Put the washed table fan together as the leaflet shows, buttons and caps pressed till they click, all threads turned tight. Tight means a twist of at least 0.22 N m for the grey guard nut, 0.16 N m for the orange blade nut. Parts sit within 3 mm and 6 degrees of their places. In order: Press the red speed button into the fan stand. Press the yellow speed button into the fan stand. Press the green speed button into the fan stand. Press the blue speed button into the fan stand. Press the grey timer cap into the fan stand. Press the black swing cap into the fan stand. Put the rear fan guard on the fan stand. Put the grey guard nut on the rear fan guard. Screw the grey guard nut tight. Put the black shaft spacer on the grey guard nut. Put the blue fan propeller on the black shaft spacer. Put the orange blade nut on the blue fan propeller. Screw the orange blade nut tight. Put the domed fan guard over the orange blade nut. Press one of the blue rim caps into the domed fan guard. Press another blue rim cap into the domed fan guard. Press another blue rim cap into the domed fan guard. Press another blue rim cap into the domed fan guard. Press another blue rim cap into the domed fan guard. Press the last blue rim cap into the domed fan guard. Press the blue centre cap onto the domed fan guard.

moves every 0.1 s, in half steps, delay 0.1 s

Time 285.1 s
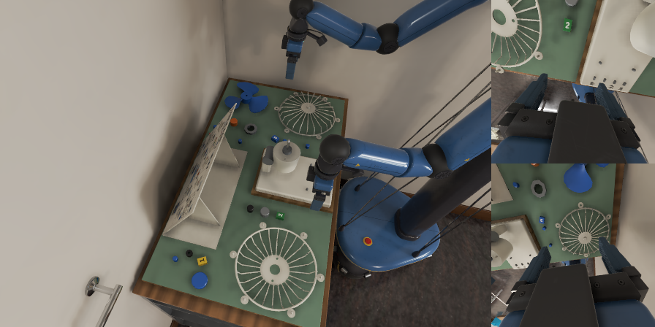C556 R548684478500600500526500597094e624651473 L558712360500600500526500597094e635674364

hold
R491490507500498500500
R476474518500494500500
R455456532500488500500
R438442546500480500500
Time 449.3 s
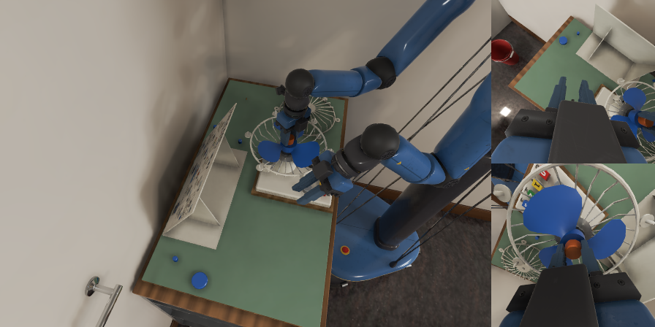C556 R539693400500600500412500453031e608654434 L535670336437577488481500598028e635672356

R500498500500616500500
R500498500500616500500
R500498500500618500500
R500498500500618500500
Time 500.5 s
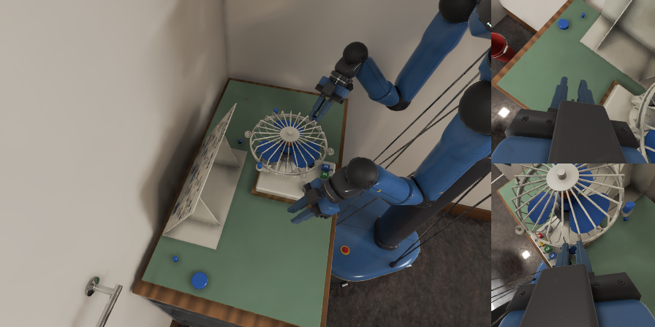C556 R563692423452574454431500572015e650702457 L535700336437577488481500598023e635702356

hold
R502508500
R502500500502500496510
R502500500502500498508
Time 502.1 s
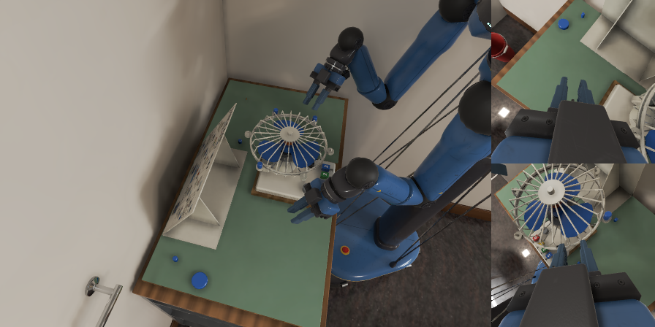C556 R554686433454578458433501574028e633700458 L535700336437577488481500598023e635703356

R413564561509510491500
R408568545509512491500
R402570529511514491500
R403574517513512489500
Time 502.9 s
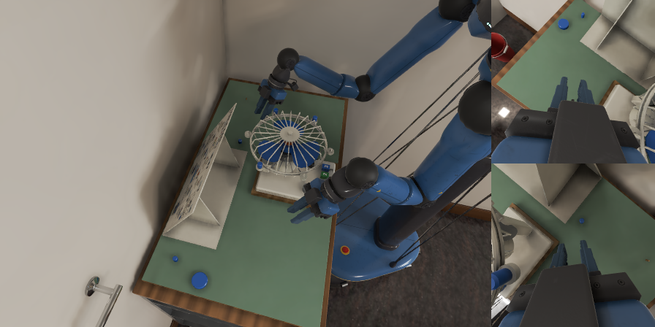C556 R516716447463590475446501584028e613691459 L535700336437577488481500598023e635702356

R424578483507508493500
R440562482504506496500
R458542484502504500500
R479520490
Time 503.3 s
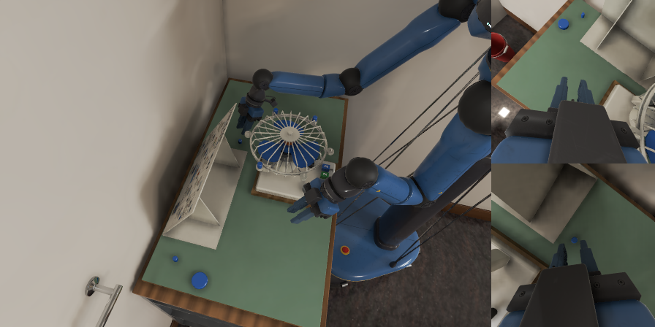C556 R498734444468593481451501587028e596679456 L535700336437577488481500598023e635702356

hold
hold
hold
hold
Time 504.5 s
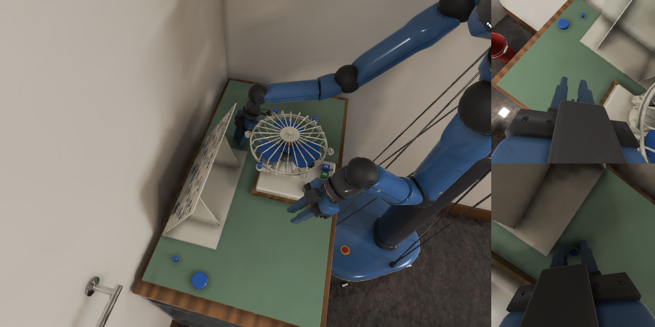C556 R497746442467593482451500587028e595678456 L535700336437577488481500598023e635702356

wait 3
R500500500
hold
hold
R500476500
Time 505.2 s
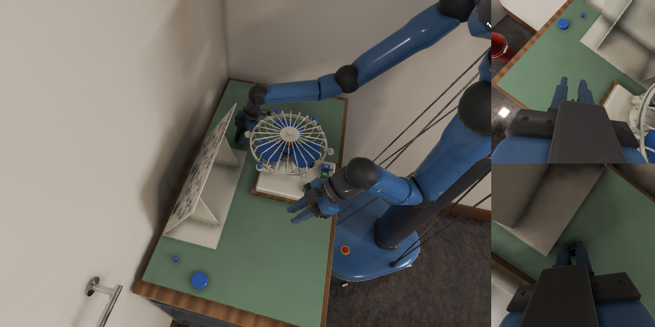C556 R497747442467593482451500587015e595678456 L535700336437577488481500598023e635702356

R502448500
R508418497500504500500
R513396493500508500500
R521386486500512500500
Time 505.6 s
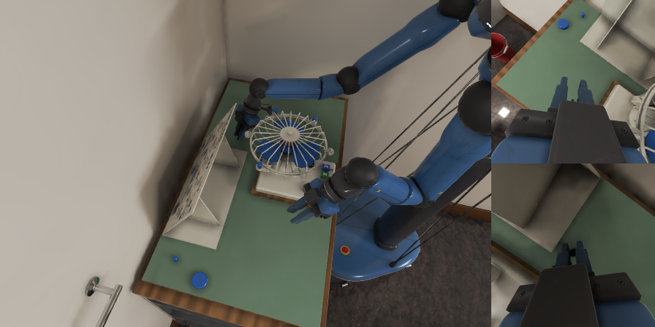C556 R498733442466592483453500588015e598681455 L535700336437577488481500598023e635702356

R524386478500518500500
R521390468500530500500
R516394456500540498500
R506400439498548500500
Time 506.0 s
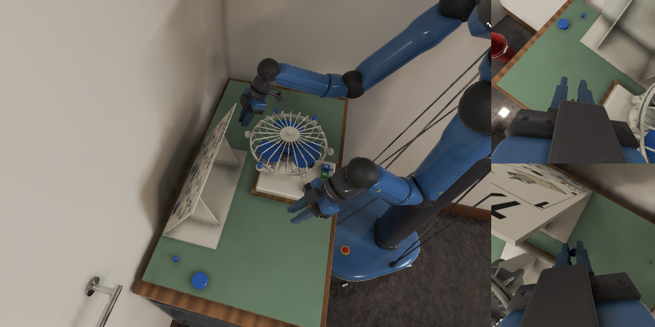C556 R503708436463592489470499595015e599681450 L535700336437577488481500598023e635702356

R499410426498554502500
R500428414498556502500
R502444411498554500500
R505466427500542498500
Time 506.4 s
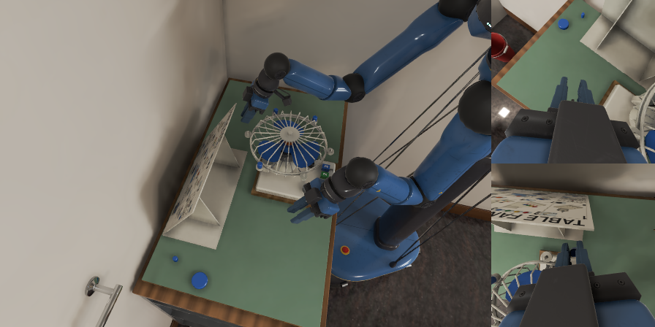C556 R503690419460592503511501599015e593673436 L535700336437577487481500598023e635703356

R505484449502526496500
R504494474500512496500
hold
hold
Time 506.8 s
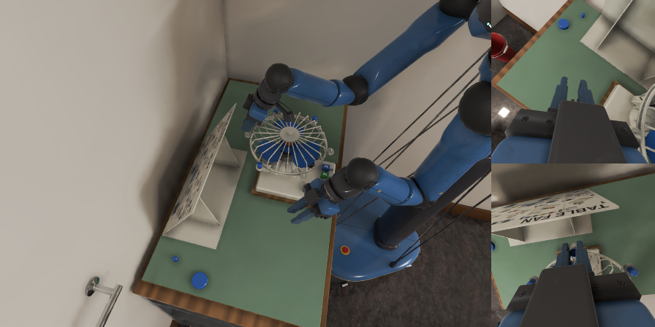C556 R504687410464593511528500596015e591668431 L535700336437577488481500598023e635702356

hold
R502500500
hold
R500502500
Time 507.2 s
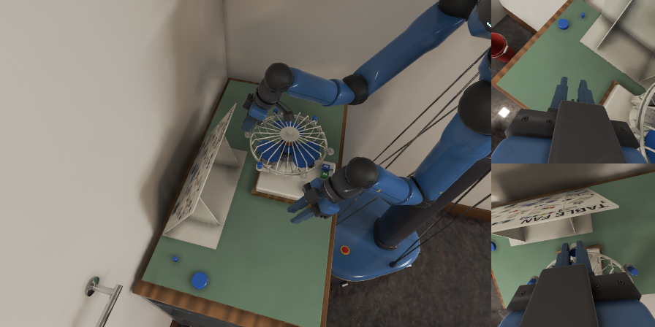C556 R504687410464593510528500596015e591668431 L535700336437577488481500598023e635702356

R498506502
R496510502
R498510502
R500510500
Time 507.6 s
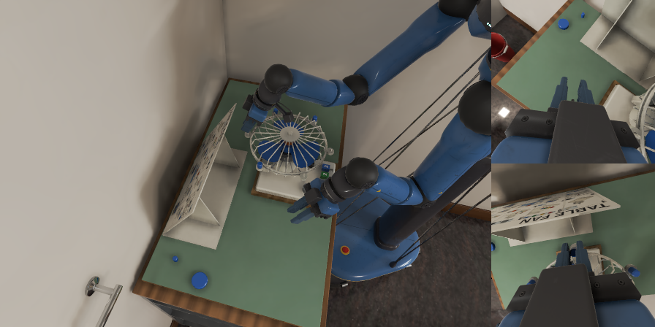C556 R504688410464593510528500596015e592669431 L535700336437577488481500598023e635702356

R500512500
R502512500
R502510500
R500510500
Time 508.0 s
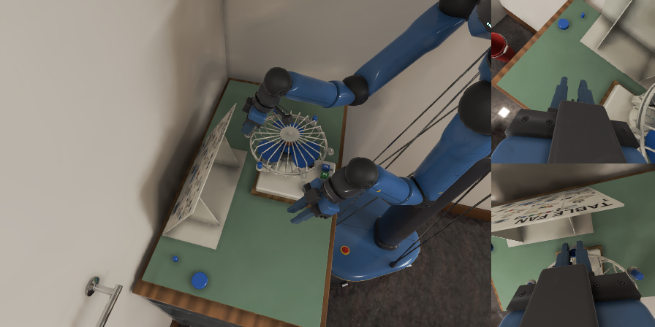C556 R504691410464593510528500596015e592670432 L535700336437577488481500598023e635702356

R500512500
R500510500
R500510500
R500516500
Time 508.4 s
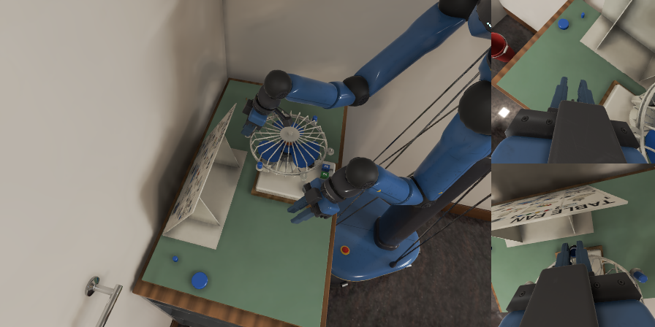C556 R504693410464593510528500596015e593670432 L535700336437577488481500598023e635702356

R500518500
hold
hold
R498508500 L477506508500502500505
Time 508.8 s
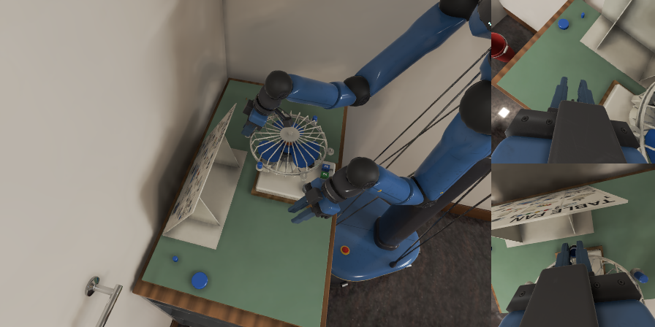C556 R504693410463592510528500596015e593670432 L535700336437576488481500598023e635702356

R498500500502500498510 L452510519500504500500
R498498500500500498507 L426512529500506498500
R498494500 L411516537500510496500
R498474500 L403518539502514496500
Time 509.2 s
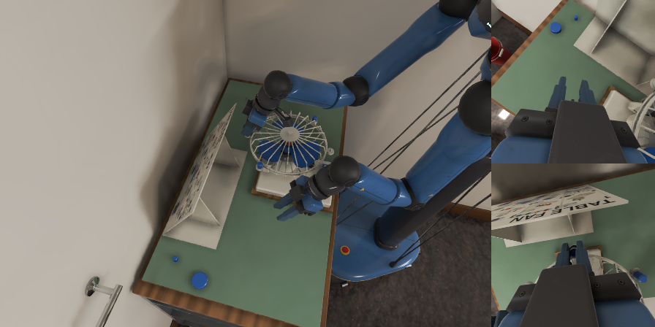C556 R504693410464593510528500596015e593670432 L523702341437577490485501599028e627703354

R500450504500500504500 L402516542502516496500
R516444521497500512500 L402516542500516496500
R532450541494500519500 L402518542500516496500
R554470565494502519500 L405516541500514496500
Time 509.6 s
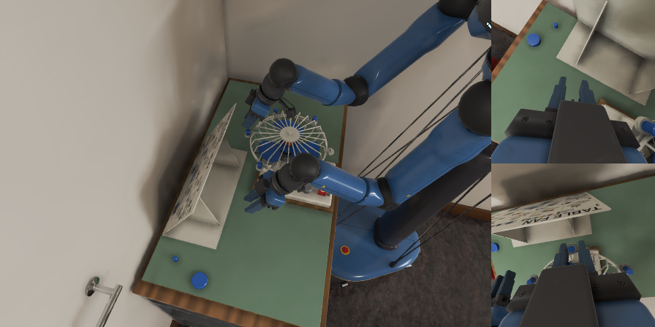C556 R507682415457590508527505596022e595673434 L498707351440580498498501600028e603699354

R570488582498502516500 L413514538500512496500
R581506587499500510500 L433510531
R584518584501500506500 L458506518500504500500
R588532576502502502500 L481502508
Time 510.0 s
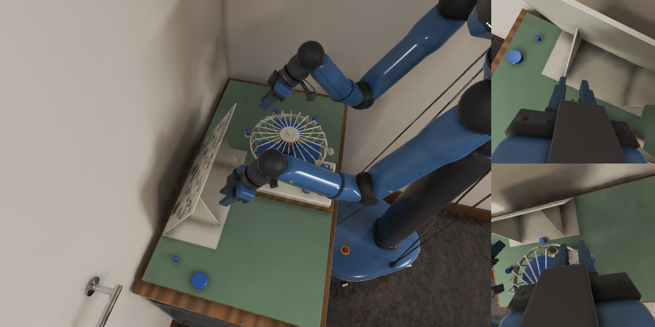C556 R521681431449586507527509596022e605684442 L484710357442581501503501600028e592695355

R589542568
R590554562503500494500 L500498498
R592564556503500492500
R591572550503502488500
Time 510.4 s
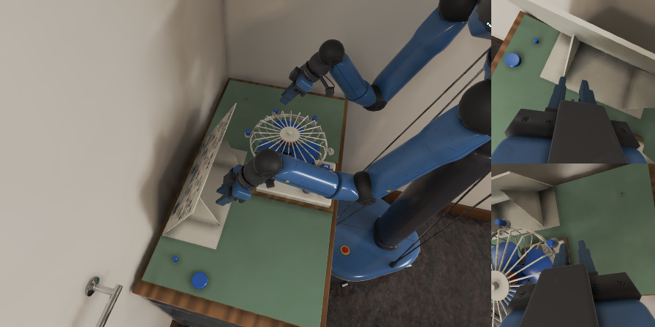C556 R540691445450586508527507596022e623696451 L482710358442581501504501600028e590695355

R589576546503502486500
R589574546502500484500
R591572546502500482500
R589570548500502482500
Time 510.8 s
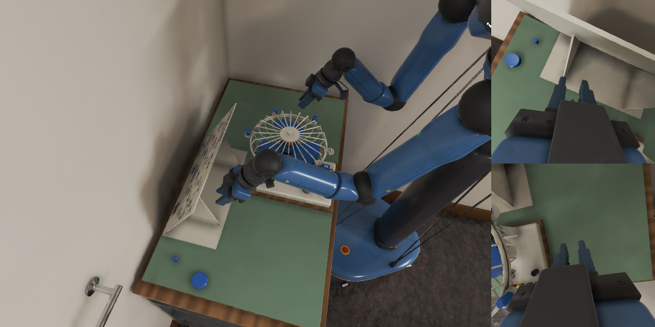C556 R560707456460591510528502596022e645702456 L482710358442581501504501600028e590695355

R589570550500502484500
R589568552499500486500
R587566552499500490500
R583564550
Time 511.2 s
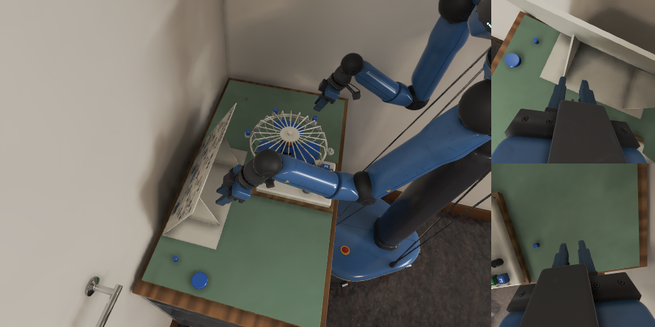C556 R582725468471595509529500596022e672702457 L482710358441581501504501600028e590695355

R577560545500500502500
R558546535501500506500
R538530524503502506500
R519516512502502504500
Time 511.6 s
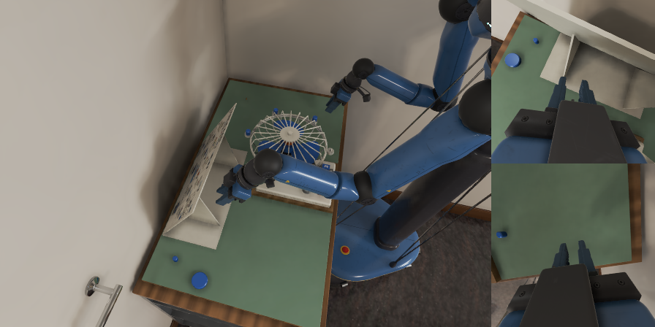C556 R595735476468594509529501596022e687698450 L482710358441581501504501600028e590695355

hold
hold
hold
hold
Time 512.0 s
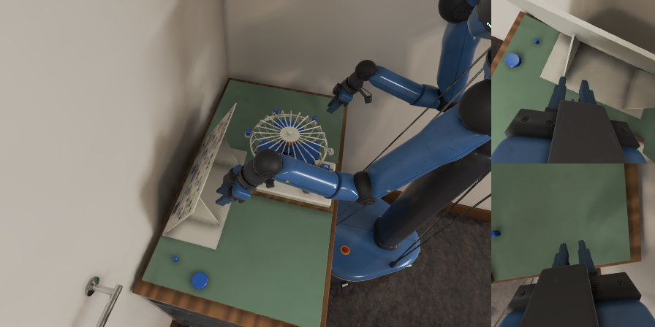C556 R596736477467594510530500595022e690696448 L482710358442581501504501600028e590695355

hold
R500498502
hold
R500500502
L502500500
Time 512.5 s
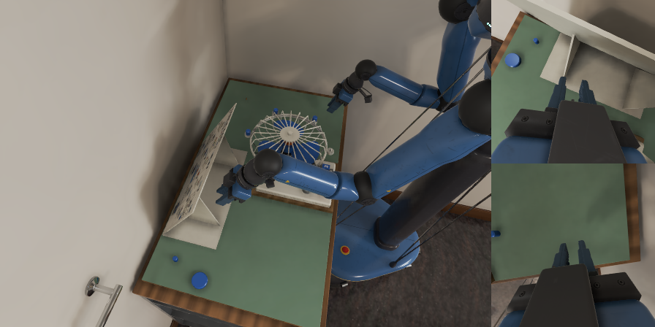C556 R596736477467594510530500596022e690696448 L482710358441581501504501600028e590695355

hold
hold
B500503500
B500510500
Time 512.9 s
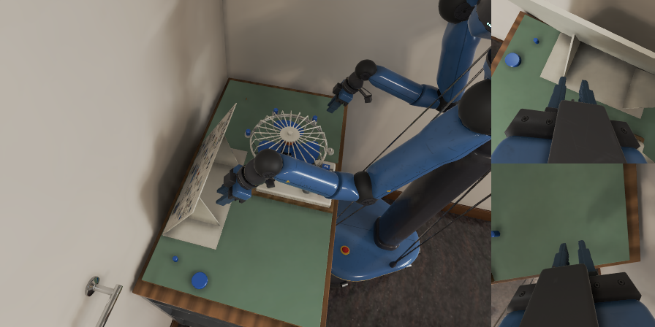C556 R596736477467594510530500595022e690696448 L483710357441581501504501600028e590695355

B500521500
B500532500
L497502490 B500541500
B500547501
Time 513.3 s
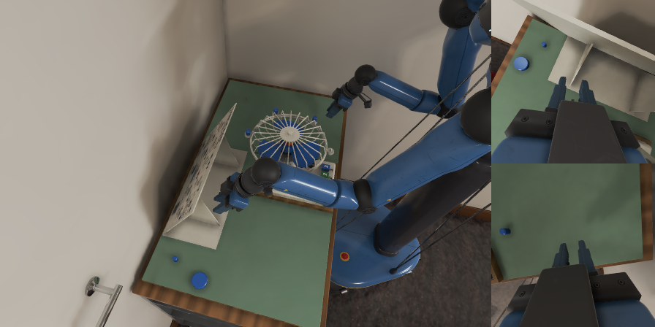C556 R593736465467594510530501595022e686696435 L479710345441581501504501600028e586695342

B500550501
L500500500 B500550500
B500549500
B500545500
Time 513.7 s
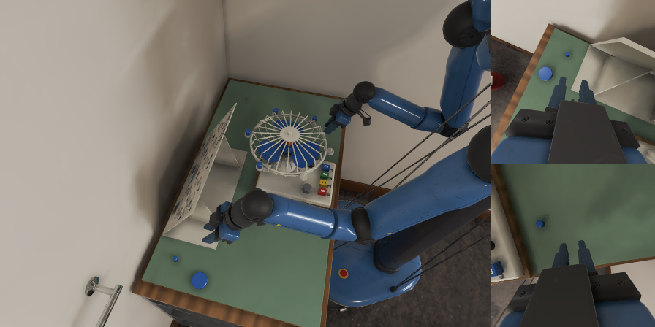C556 R587736445467594510530500596022e682696419 L473710325442581501504501600028e582695326

B500539500
B499530500
B499520500
B500509500
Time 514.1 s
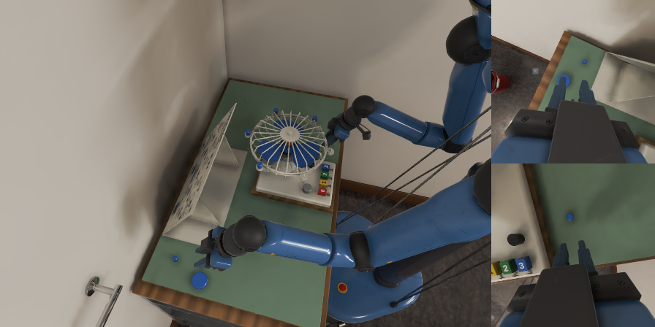C556 R582736429468594510530500596022e677696402 L469711309442581502504501600028e577695309

hold
hold
hold
hold
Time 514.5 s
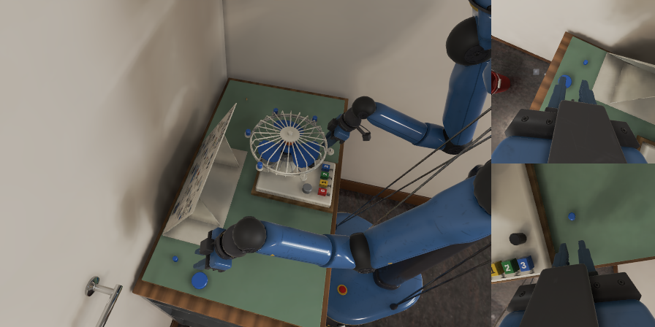C556 R582736430467594510530500596022e676696400 L469710310441581501504501600028e576695307

hold
L482518506500504500500
L464536518500508498500
L445556529500516496500
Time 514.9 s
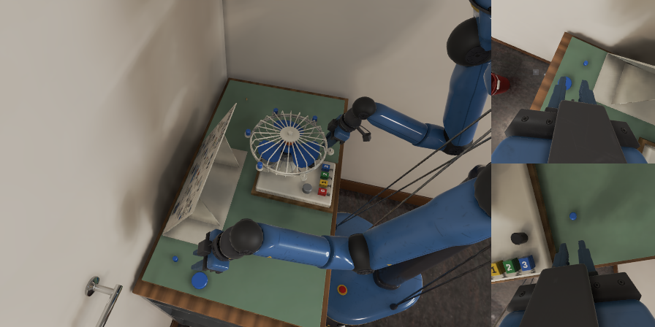C556 R582736429467594510530500596022e676696400 L465714311442581503507501600028e574693307

L431572537501522494500
L425576537501524492500
L429572533499522494500
L446554523500516496500
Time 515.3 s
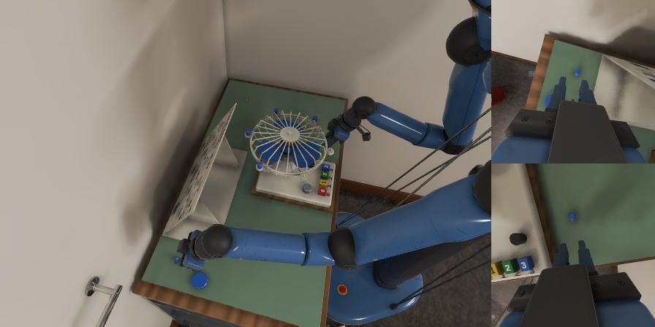C556 R582736429467594510530500596022e676696400 L449730319448584513524500597028e560685308

L467534515500508498500
L485516509500504500500
hold
hold
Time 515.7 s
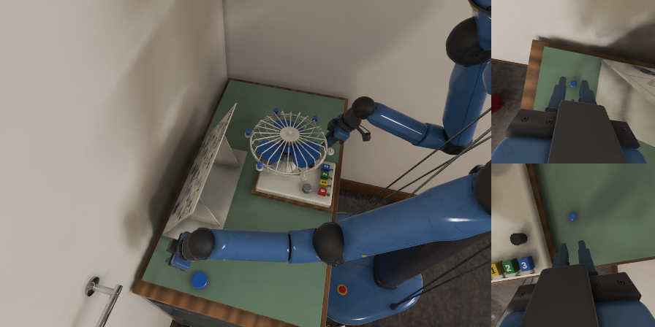C556 R582736429467594510530500596022e676696400 L445735321449585515528500596028e554680309

hold
hold
hold
L498500500
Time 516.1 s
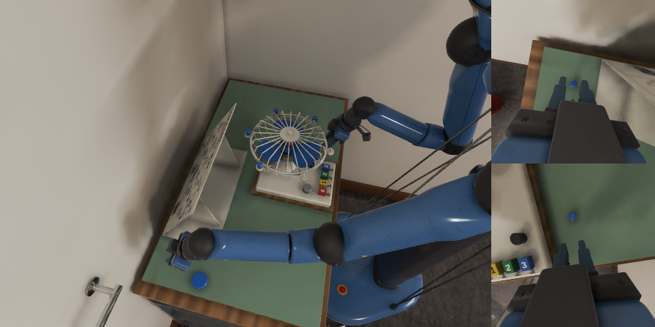C556 R582736429467594510530500596022e676696400 L445735321449585515528500596028e554680309

L498500502
hold
hold
hold
L498514502
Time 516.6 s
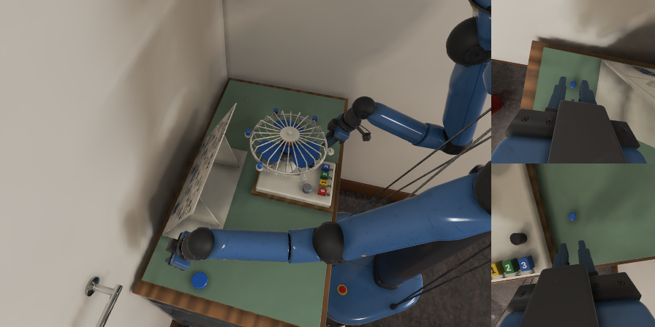C556 R582736429467594510530500596022e676696400 L444735321449585515528500596028e554680309

L498532504
L500542504
L500544500
L500532500
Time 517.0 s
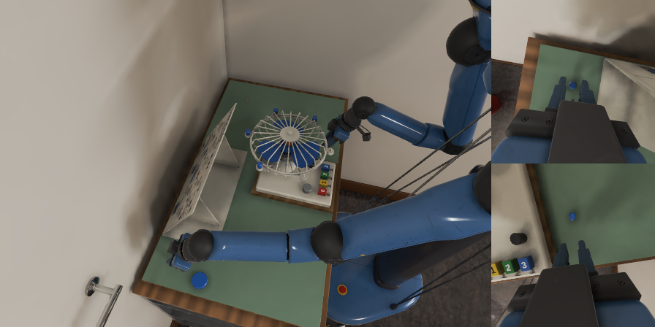C556 R582736429467594510530500596022e676696400 L444741322449585515528500596028e553679309

L500518500500500500472
hold
L502502500
hold
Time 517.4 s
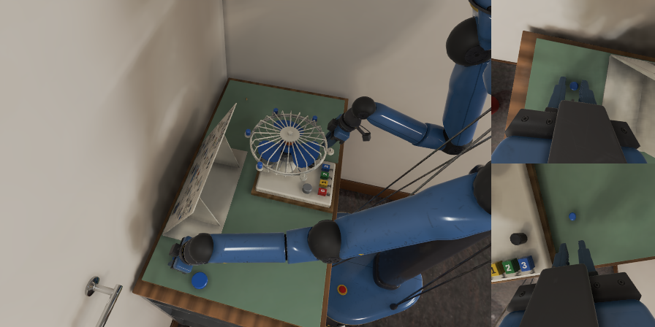C556 R582736429467594510530500596022e676696400 L444747322449585515528500596028e551678309

hold
hold
hold
hold
L500478500
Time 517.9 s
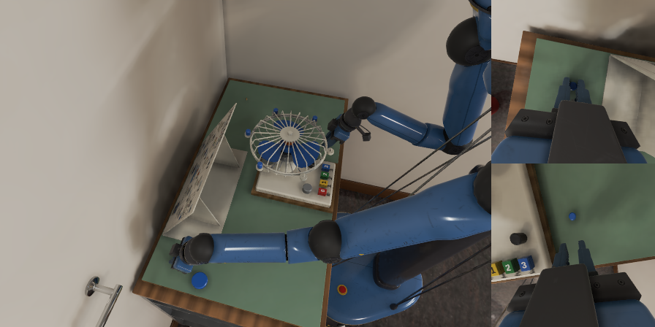C556 R582736429467594510530500596022e676696400 L444746322449585515528500596015e552678309

L502452502
L515436507500508500500
L536436515500520500500
L569450528502530500500
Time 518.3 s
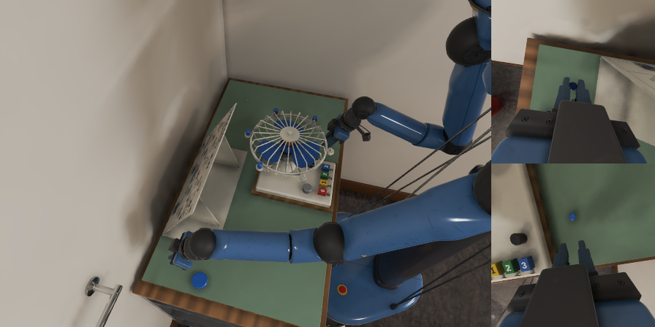C556 R582736429467594510530500596022e676696400 L447736323450585517532500595015e555681309

L596466541502536500500
L611476546500540500500
L613480547500542500500
L615482547500546500500
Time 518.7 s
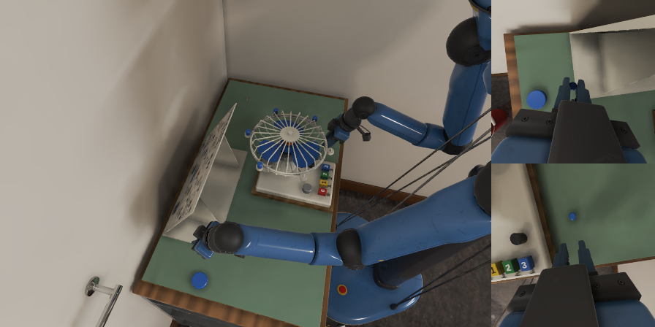C556 R582736429467594510530500596022e676696400 L471728333457585531559500580015e574694309

L615480547502548498500
L615478547502548498500
L615476545500548498500
L615478545500546498500
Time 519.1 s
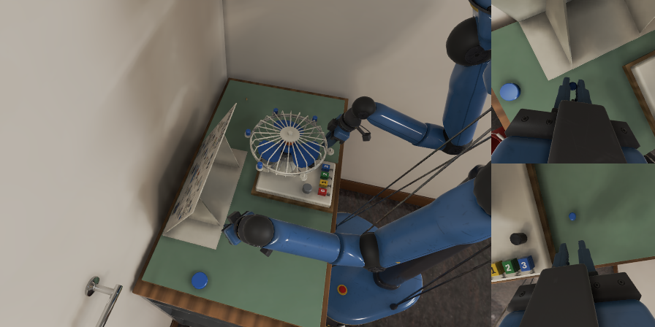C556 R582736429467594510530500596022e676696400 L496723343471585544584500555015e588699309

L615480545502542500500
L613480543502536500500
L604482540500530498500
L581486530500522498500
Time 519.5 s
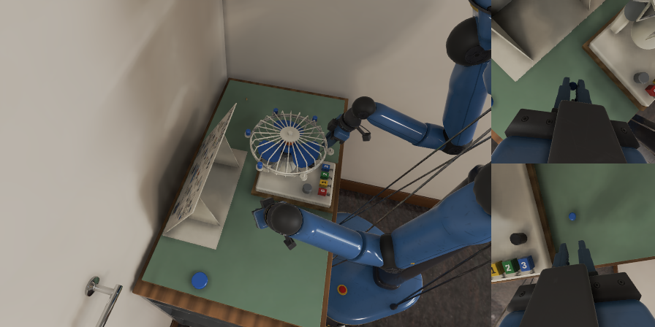C556 R582736429467594510530500596022e676696400 L518719351482585550594500533015e598701309

L554490521502514498500
L527496511
L506498503500502500500
L500500500
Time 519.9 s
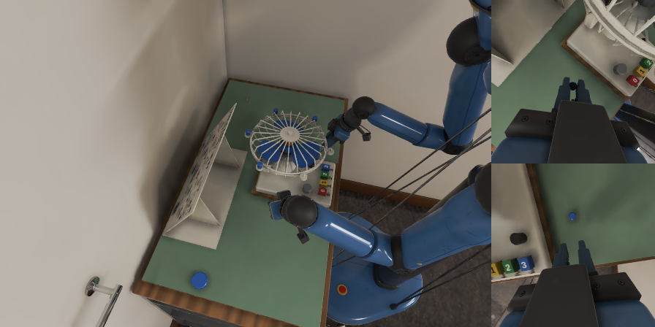C556 R582736429467594510530500596022e676696400 L528717355487585551597500524015e605702308

hold
hold
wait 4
R500496500 L502496500
R500486500e500486500 L502484500e500486500
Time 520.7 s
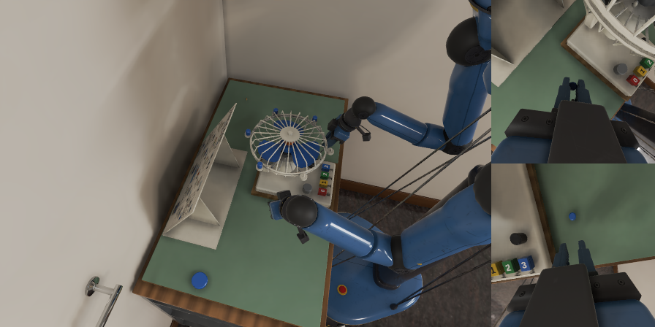C556 R582736429467594510530500596022e676696400 L528717355487585551597500524015e605702308

R500472500e500470500 L500470502e500470500
R500460500e500460500 L500460500e498460500
R500450500e498460500 L500452500e496458500
R500448500e498460500 L500448500e494458501
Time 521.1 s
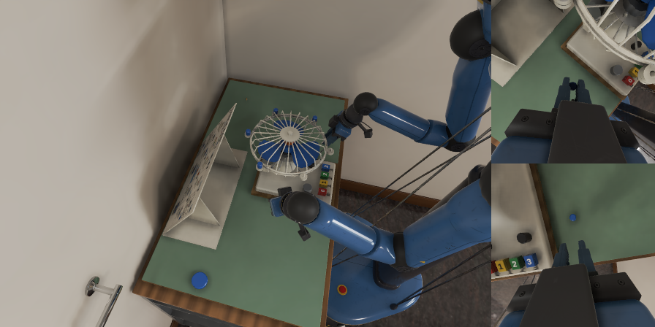C556 R582729429467594510530500596022e676689400 L528710355487585551597500524015e605695309

R500454500e500460500 L500454500e498460500
R500460500e500460500 L500460500e500460500
R500462500e500460500 L500462500e500460500
R500460500e500460500 L500460500e500460500
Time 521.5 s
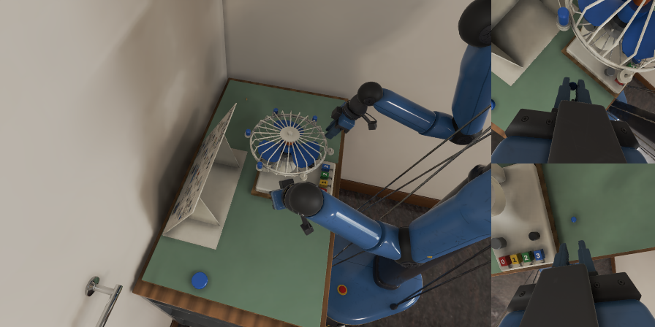C556 R582718429467594510530500596022e676680400 L528700355487585551597500524015e604686309

R502460500e500460500 L500460500e500460500
R502462500e502460500 L500462500e502460500
R500462500e500460500 L500462500e502460500
R500466500e502458500 L502466500e504460500
